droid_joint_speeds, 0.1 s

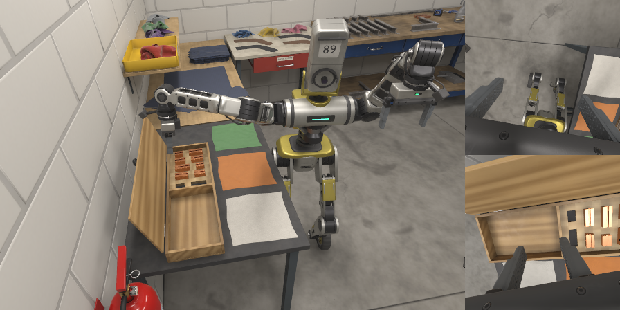R joints 124 15 76 78 -112 -97 -21, 280 -615 1121, 14 -8 -99, -97 -22 -12, 50. L joints 151 5 -140 42 -24 115 -156, 444 139 1287, 0 0 -100, 0 -100 0, 110. Torso joints 352. Base. Camera 1197 -352 1793, -78 -2 -62, 1 100 -5

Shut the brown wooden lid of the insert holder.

[0.15, 0.62, -0.07, -0.77, 0.12, -0.01, 0.47, 0.55, 0.00, 0.01, 0.00, 0.02, 0.00, -0.01, 0.00, 0.00, 0.002, 0.000, 0.000, 0.00]
